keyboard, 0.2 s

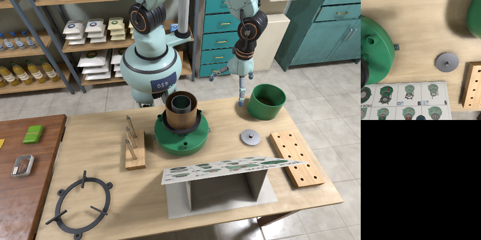R 215 539 577, -1 100 0, 90 1 -43, 142, tips 0 -98 136, 85 49 136, -85 49 136. Base. Camera 766, -1 80 61, 100 1 0

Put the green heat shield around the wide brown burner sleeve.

> d42 f12 w15
